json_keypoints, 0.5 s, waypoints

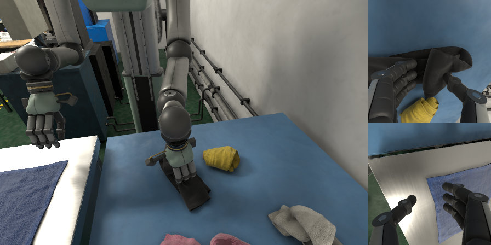R 524 -126 982, 37 6 -93, 92 14 37, 50, tips 0 -35 145, 23 32 146, 0 33 147, -23 33 146. L 536 262 879, -23 0 -97, -87 -46 21, 49, tips 0 35 146, 23 -33 147, 0 -32 147, -23 -33 147. Base. Camera 931 307 1378, -78 -5 -62, -5 100 -2
{"right": {"points": [480.5, -132.9, 1093.0, 492.6, -130.6, 968.7, 556.4, -120.6, 994.6], "thumb": [0.0, -34.5, 145.3], "index": [23.0, 32.3, 146.3], "middle": [0.0, 32.8, 146.6], "ring": [-23.0, 33.3, 146.4]}, "left": {"points": [563.1, 262.2, 995.6, 505.6, 245.9, 885.9, 565.8, 277.6, 871.7], "thumb": [0.0, 34.6, 145.6], "index": [23.0, -32.7, 146.9], "middle": [0.0, -32.5, 146.8], "ring": [-23.0, -32.8, 146.8]}, "base": [0.0, 0.0, 0.000]}

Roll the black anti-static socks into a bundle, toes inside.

{"right": {"points": [480.8, -133.0, 1092.9, 492.5, -130.7, 968.4, 557.0, -120.6, 994.5], "thumb": [0.0, -35.0, 145.0], "index": [23.0, 33.0, 146.2], "middle": [0.0, 33.0, 146.4], "ring": [-23.0, 33.4, 146.3]}, "left": {"points": [570.3, 266.5, 1044.9, 514.1, 249.9, 934.4, 575.0, 281.8, 920.9], "thumb": [0.0, 34.6, 144.6], "index": [23.0, -32.5, 146.9], "middle": [0.0, -33.2, 147.0], "ring": [-23.0, -32.6, 146.7]}, "base": [-0.1, 0.2, 0.000]}
